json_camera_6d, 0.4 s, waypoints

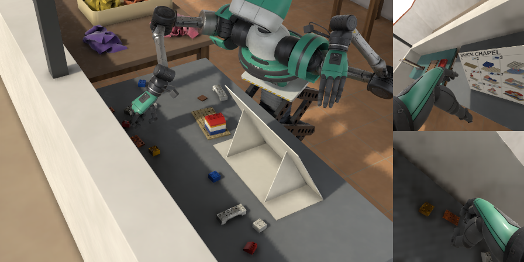R -198 -20 1807, 0 77 64, -84 35 -42, 20, tips 16 23 106, 17 71 106, 6 44 73, -10 41 65, -21 39 59. L 407 -122 1507, 0 78 63, 31 -60 74, 96, tips 15 12 123, 21 -106 124, 4 -106 125, -13 -107 122, -28 -104 102. Base. Camera 1189, 0 -78 -63
{"right": {"position": [-0.198, -0.020, 1.807], "rotation": [0.544, 0.539, -0.643, -0.839, 0.346, -0.420], "gripper": 0.020, "thumb": [0.016, 0.023, 0.106], "index": [0.017, 0.071, 0.106], "middle": [0.006, 0.044, 0.073], "ring": [-0.010, 0.041, 0.065], "little": [-0.021, 0.039, 0.059]}, "left": {"position": [0.407, -0.122, 1.507], "rotation": [-0.951, -0.196, 0.238, 0.308, -0.597, 0.741], "gripper": 0.096, "thumb": [0.015, 0.012, 0.123], "index": [0.021, -0.106, 0.124], "middle": [0.004, -0.106, 0.125], "ring": [-0.013, -0.107, 0.122], "little": [-0.028, -0.104, 0.102]}, "base": [0.000, 0.000, 0.000]}

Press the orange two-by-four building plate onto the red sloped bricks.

{"right": {"position": [-0.228, 0.009, 1.809], "rotation": [0.568, 0.525, -0.634, -0.823, 0.355, -0.443], "gripper": 0.025, "thumb": [0.016, 0.019, 0.106], "index": [0.016, 0.075, 0.107], "middle": [0.006, 0.043, 0.074], "ring": [-0.010, 0.040, 0.066], "little": [-0.022, 0.039, 0.060]}, "left": {"position": [0.408, -0.122, 1.507], "rotation": [-0.951, -0.196, 0.238, 0.308, -0.596, 0.742], "gripper": 0.096, "thumb": [0.015, 0.012, 0.123], "index": [0.021, -0.106, 0.124], "middle": [0.004, -0.106, 0.125], "ring": [-0.013, -0.107, 0.122], "little": [-0.028, -0.104, 0.102]}, "base": [0.000, 0.000, 0.000]}
